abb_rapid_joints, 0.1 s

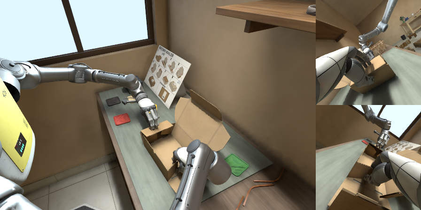R joints 44 47 -46 91 110 -65 -59, 595 -147 35, -11 26 -96, -4 96 27, 0, tips 18 47 133, 19 60 135, 7 48 67, -11 47 60. L joints 43 53 -50 99 131 -41 -72, 586 83 87, 4 -59 -81, -5 80 -59, 39, tips 15 -27 134, 26 -83 135, 7 -82 135, -11 -44 68. Torso joints 729. Base. Camera 362 -557 690, 31 76 -58, 91 -42 -6
T_ROB_R: MoveAbsJ [43.7,47.3,-45.6,90.9,109.9,-65.1,-59.1], vmax, fine, tool0;
T_ROB_R: g_MoveTo 0.0;
T_ROB_R: Set_thumb [18.0,46.5,133.3];
T_ROB_R: Set_index [18.8,59.5,135.2];
T_ROB_R: Set_middle [7.0,48.3,67.5];
T_ROB_R: Set_ring [-10.8,46.8,60.1];
T_ROB_L: MoveAbsJ [42.9,52.6,-50.2,99.1,131.4,-41.1,-71.9], vmax, fine, tool0;
T_ROB_L: g_MoveTo 39.2;
T_ROB_L: Set_thumb [14.8,-27.4,133.7];
T_ROB_L: Set_index [25.8,-83.2,135.1];
T_ROB_L: Set_middle [7.0,-82.3,134.7];
T_ROB_L: Set_ring [-10.6,-43.8,67.8];
Set_torso [729.1];
Set_base [0.0,0.0,0.0];

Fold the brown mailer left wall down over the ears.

T_ROB_R: MoveAbsJ [43.4,47.2,-45.7,91.0,109.8,-64.8,-59.1], vmax, fine, tool0;
T_ROB_R: Set_thumb [20.2,77.8,116.9];
T_ROB_R: Set_index [24.1,27.2,117.5];
T_ROB_R: Set_middle [7.0,48.3,67.9];
T_ROB_R: Set_ring [-10.8,46.1,60.3];
T_ROB_L: MoveAbsJ [44.7,56.7,-51.4,101.5,130.2,-41.9,-68.4], vmax, fine, tool0;
T_ROB_L: g_MoveTo 40.0;
T_ROB_L: Set_thumb [14.8,-25.2,133.8];
T_ROB_L: Set_index [25.8,-81.0,135.0];
T_ROB_L: Set_middle [7.0,-80.7,134.7];
T_ROB_L: Set_ring [-10.6,-43.4,68.3];
